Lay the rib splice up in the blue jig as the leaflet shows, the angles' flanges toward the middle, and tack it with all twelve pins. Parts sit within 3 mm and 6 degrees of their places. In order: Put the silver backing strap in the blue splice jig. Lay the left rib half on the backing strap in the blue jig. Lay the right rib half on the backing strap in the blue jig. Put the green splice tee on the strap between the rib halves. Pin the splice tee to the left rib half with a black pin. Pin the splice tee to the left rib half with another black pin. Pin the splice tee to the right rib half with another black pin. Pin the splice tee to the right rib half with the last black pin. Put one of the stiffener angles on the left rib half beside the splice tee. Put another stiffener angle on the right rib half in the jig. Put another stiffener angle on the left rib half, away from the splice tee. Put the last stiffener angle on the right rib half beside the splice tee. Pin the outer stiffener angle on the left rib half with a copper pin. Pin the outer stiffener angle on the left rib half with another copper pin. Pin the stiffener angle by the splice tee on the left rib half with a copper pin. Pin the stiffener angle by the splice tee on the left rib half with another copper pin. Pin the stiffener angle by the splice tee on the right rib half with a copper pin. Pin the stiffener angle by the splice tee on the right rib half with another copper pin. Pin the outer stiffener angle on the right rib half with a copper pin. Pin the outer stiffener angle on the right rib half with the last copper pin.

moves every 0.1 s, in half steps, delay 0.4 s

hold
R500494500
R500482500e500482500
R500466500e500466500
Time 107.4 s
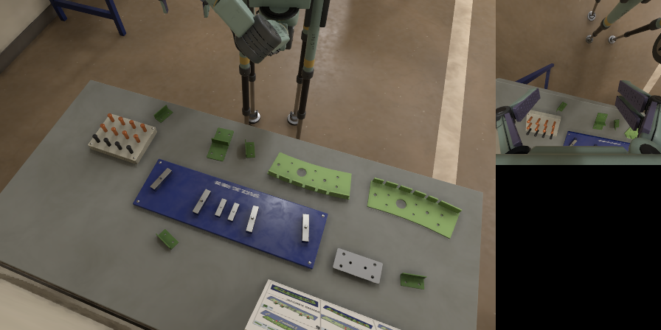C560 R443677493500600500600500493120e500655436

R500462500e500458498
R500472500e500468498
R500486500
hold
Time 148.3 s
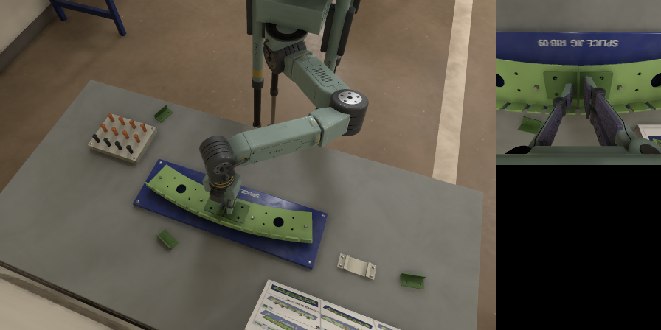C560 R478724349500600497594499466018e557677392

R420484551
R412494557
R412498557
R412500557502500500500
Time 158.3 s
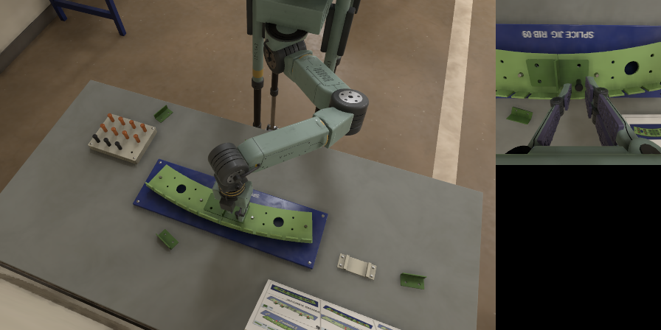C560 R485715342501600499594498467023e555675392

R408500559
R412500557
R410500559502500502500
R410500559
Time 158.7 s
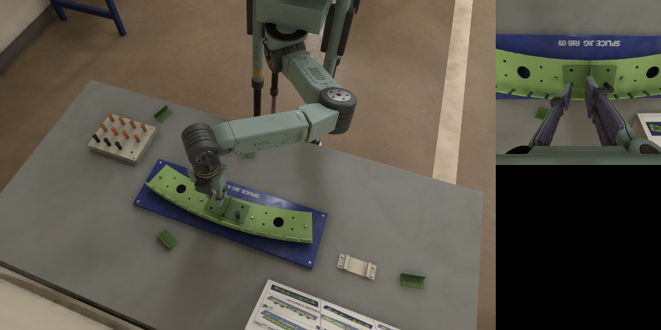C560 R466713353502600499594498467023e544671390

R408500559
R410500559
R412500557
R410500559500500502500
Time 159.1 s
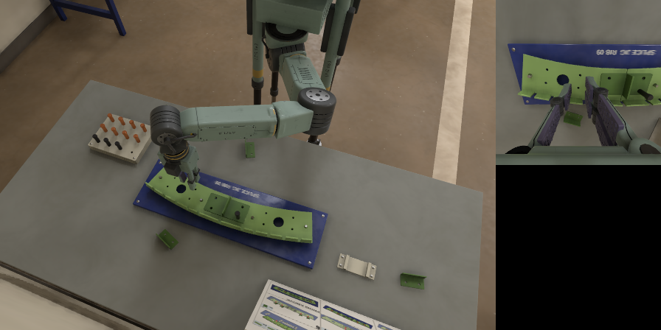C560 R447713365502600500594498467023e529670388

R408500559
R408500559
R410500557500500502500
R412500559
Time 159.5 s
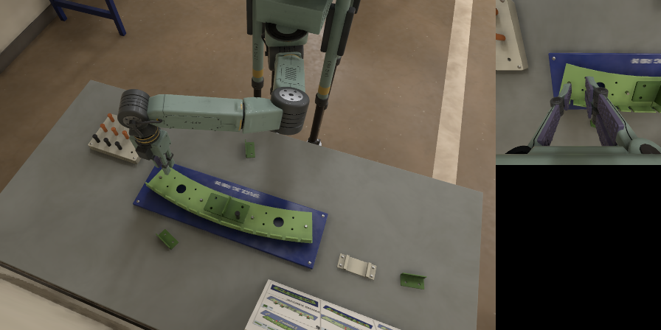C560 R427713377502600500594498467023e512669388

R410504559
R410510557500500502500
R418520553
R447536534
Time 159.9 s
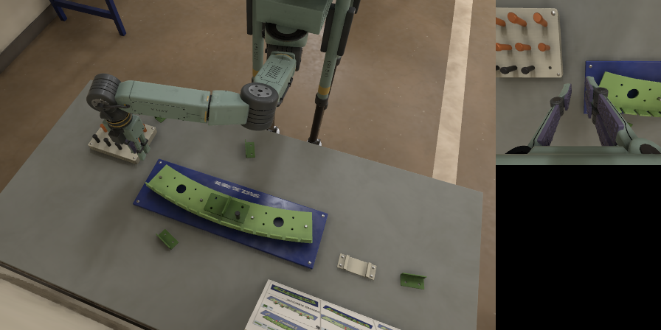C560 R407713390501600500594499467023e493669393

R480546513
R498544500
R500532498
R500516500
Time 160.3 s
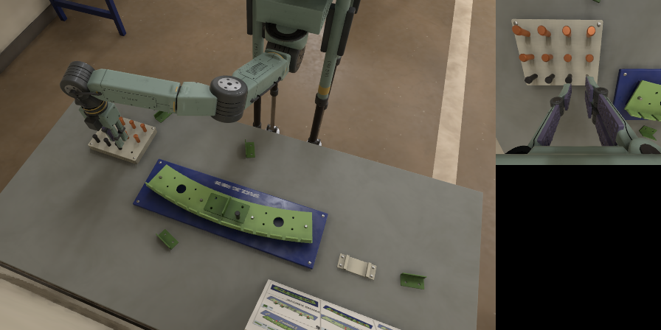C560 R390715400501600500594499467023e479671399

hold
hold
R500500500500500500484
hold
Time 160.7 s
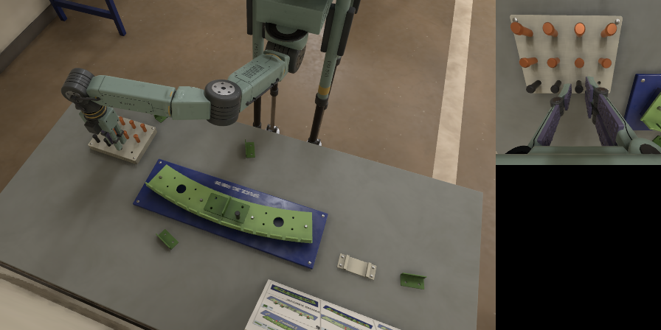C560 R388724402500600500594500467023e477675398

hold
hold
hold
hold
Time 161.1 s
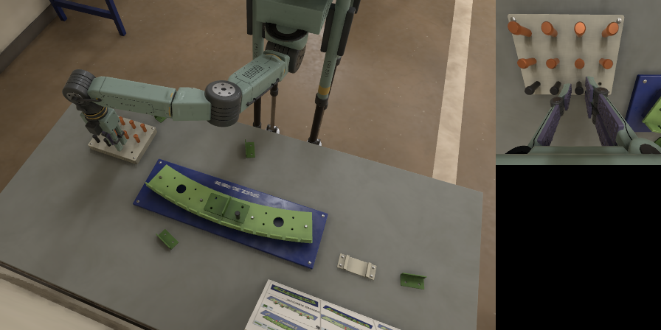C560 R388724402500600500594500467023e477675398

R502496498
R502476498500500500504
R504452498
R520432491
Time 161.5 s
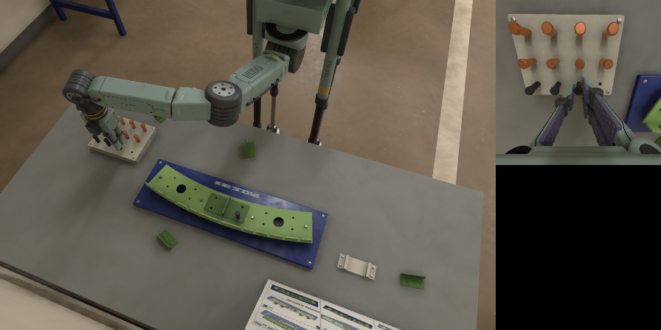C560 R388724402500600500594500467013e477675398

R541422479
R565436462
R583458453
R592480449
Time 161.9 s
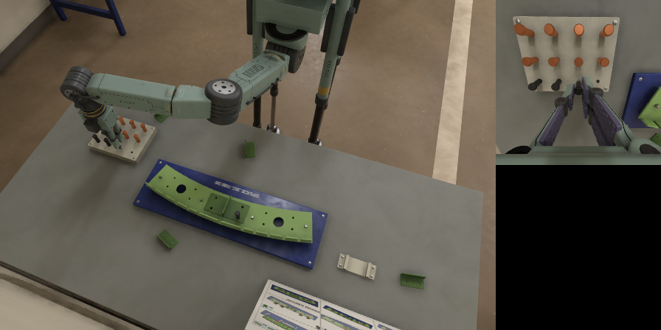C560 R388717401500600500594500467013e478671399

R594494449
R596500447e595494475
R596502447
R596500447
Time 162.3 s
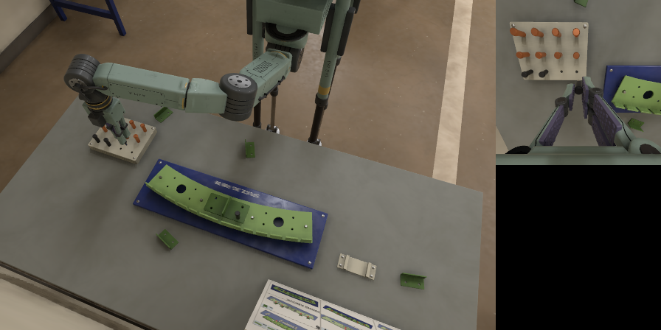C560 R403705393500600500594500467012e494666394

R594500449
R596502447
R598502447
R596500447
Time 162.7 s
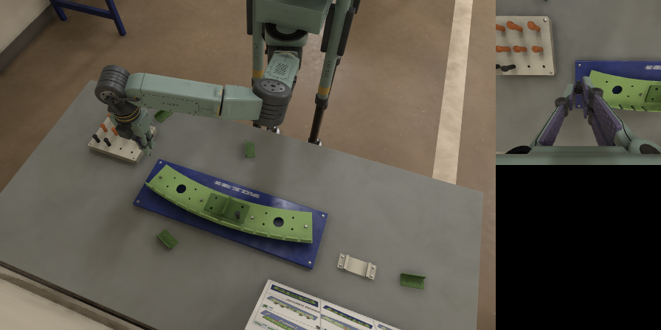C560 R424705383500600500594500467012e514665389

R594500449
R594500447500500500500
R594500447
R594502449
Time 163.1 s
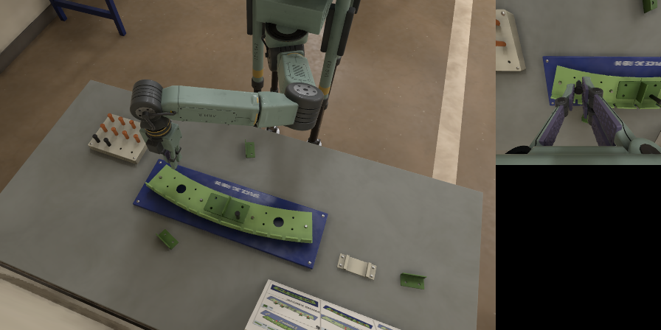C560 R445705372500600500594500467012e533667389

R594504449
R594510449
R590520449e557512518
R567532462e545502519
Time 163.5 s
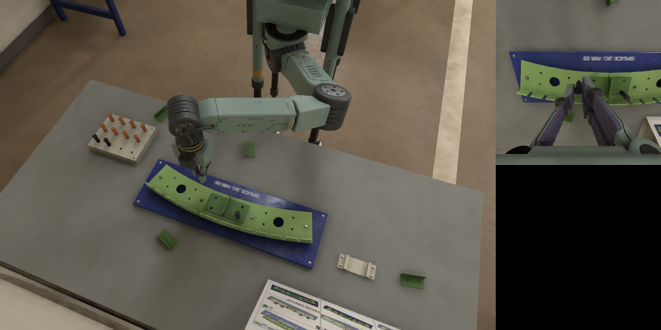C560 R466705361499600500594501467012e549670392

R541538477e531494517
R518530491e514494510
R504516498
R500506500
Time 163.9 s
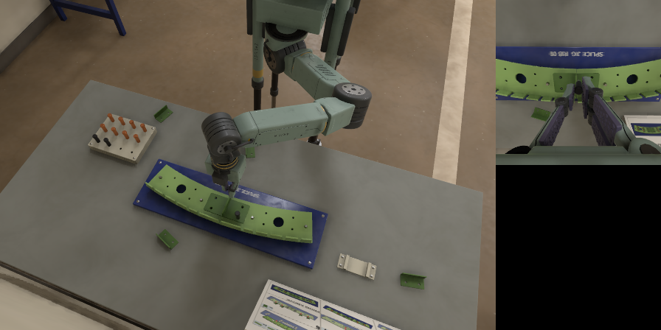C560 R486708351499600500594501467012e561673396

hold
hold
hold
hold
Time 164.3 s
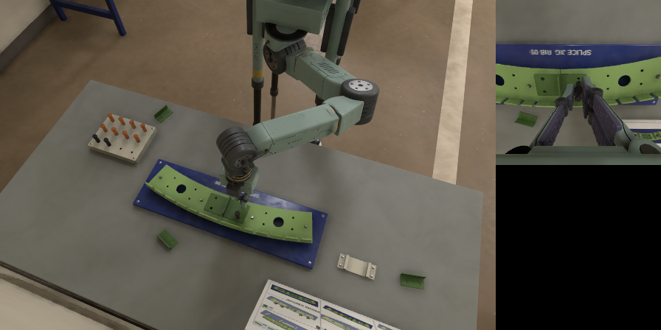C560 R489714349500600500594500467012e563672397

R500502500
R500508500
R498512500
R498512500498500502500
R500512500
R500512500
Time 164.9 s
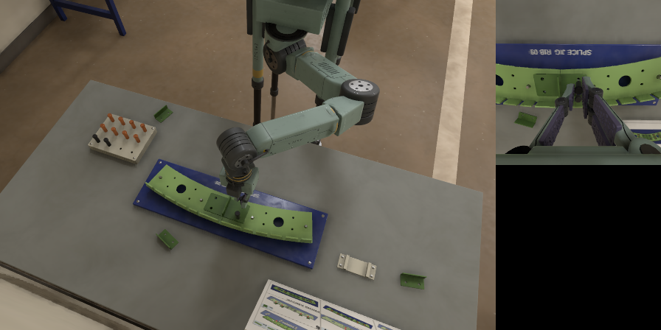C560 R489715349500600500594500467012e563673397

R500512500
R500512500
R500512500
R500510500
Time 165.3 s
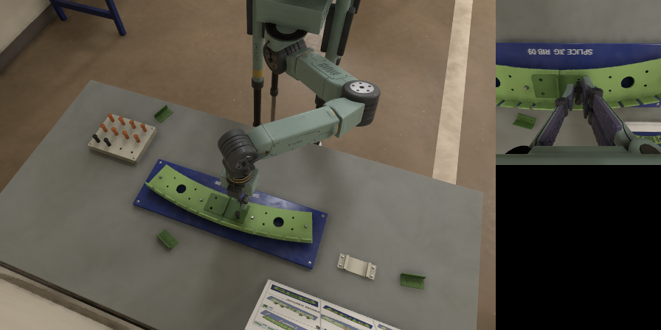C560 R489717349499600499594501467012e564674397

R500510500
R500512500
hold
hold
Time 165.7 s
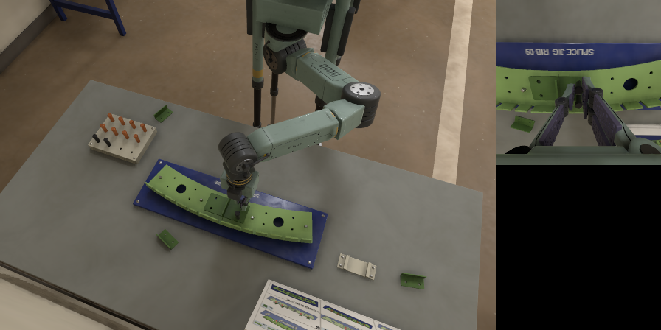C560 R489720349499600499594501467012e565675397

R500502500502500500510
R500500500502500500512
R500500500500500500500
hold
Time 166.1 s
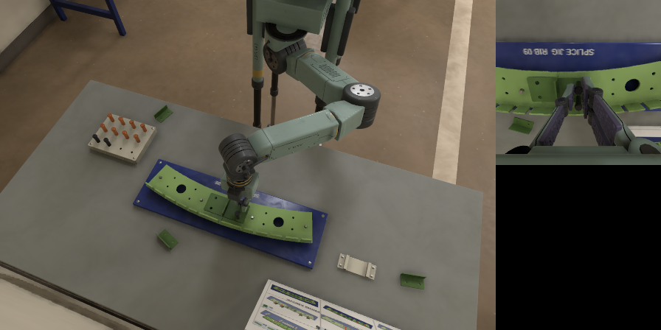C560 R489721349499600499594501467012e565676397

hold
hold
hold
R500476500
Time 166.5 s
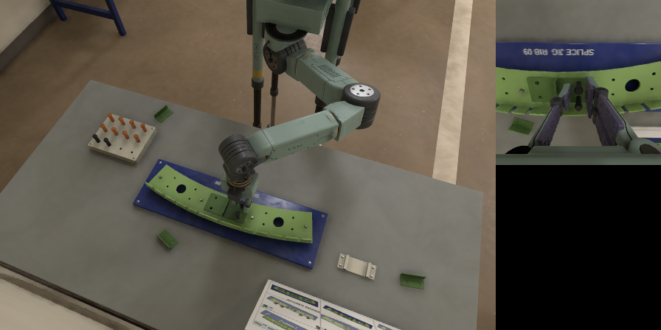C560 R489721349499600499594501467024e565676397

R494456504
R463460521
R429476536
R409488547
R408496549
R408500551
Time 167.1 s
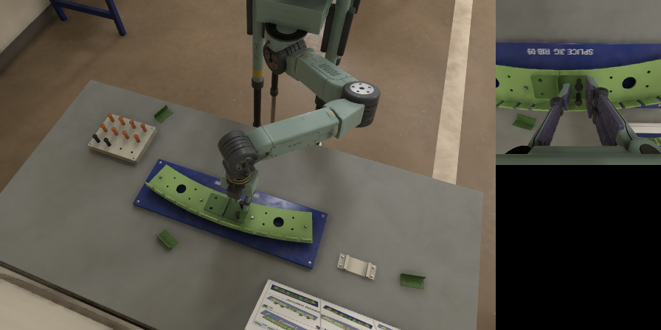C560 R488715350499600499594501467024e562673397

R406500551
R406500549
R406500549
R408500549
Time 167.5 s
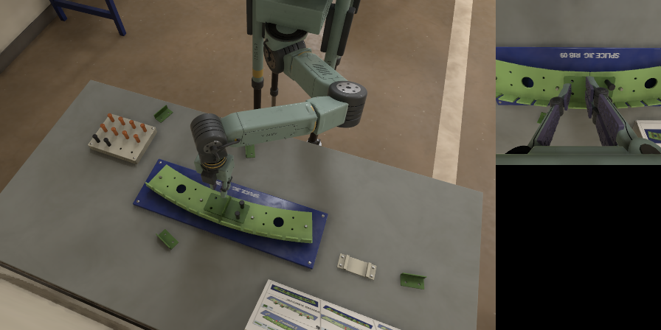C560 R471713358499600499594500467024e553670393

R408500551
R406500551502500500500
R408500549e414488505
R406500551
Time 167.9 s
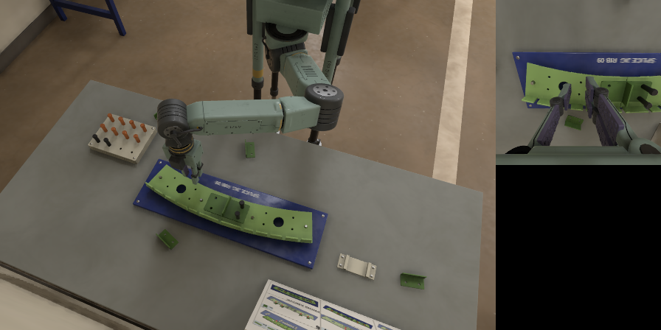C560 R448713370499600499594500467024e533668389

R404500551
R408502549
R408500549
R406500551
